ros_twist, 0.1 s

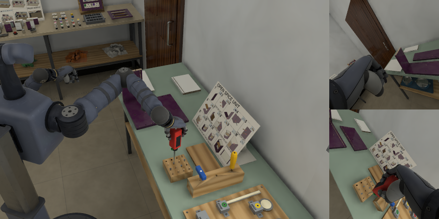R 299 -564 1145, 1 0 -100, 93 -36 0, 27, tips 15 26 123, 23 62 124, 1 74 126, -14 72 122, -28 66 109. L 498 50 1183, 43 -22 -88, -87 14 -47, 0, tips 21 -44 80, 17 -48 124, 6 -43 74, -10 -40 66, -22 -39 60. Base. Camera -646 -841 2086, 74 25 -63, 32 -95 1

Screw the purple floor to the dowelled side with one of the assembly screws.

right_twist: {linear: {x: -0.003, y: 0.040, z: -0.118}, angular: {x: 0.00, y: 0.00, z: 0.34}}
right_gripper: {position: 0.012}
right_thumb: {thumb_x: 0.000, thumb_y: 0.000, thumb_z: 0.000}
right_index: {index_x: 0.000, index_y: 0.000, index_z: 0.000}
right_middle: {middle_x: 0.000, middle_y: 0.000, middle_z: 0.000}
right_ring: {ring_x: 0.000, ring_y: 0.000, ring_z: 0.000}
right_little: {little_x: 0.000, little_y: 0.000, little_z: 0.000}
left_twist: {linear: {x: 0.000, y: 0.000, z: 0.000}, angular: {x: 0.00, y: 0.00, z: 0.00}}
left_gripper: {position: 0.000}
left_thumb: {thumb_x: 0.000, thumb_y: 0.000, thumb_z: 0.000}
left_index: {index_x: 0.000, index_y: 0.000, index_z: 0.000}
left_middle: {middle_x: 0.000, middle_y: 0.000, middle_z: 0.000}
left_ring: {ring_x: 0.000, ring_y: 0.000, ring_z: 0.000}
left_little: {little_x: 0.000, little_y: 0.000, little_z: 0.000}
cmd_vel: {linear: {x: 0.000, y: 0.000}, angular: {z: 0.00}}
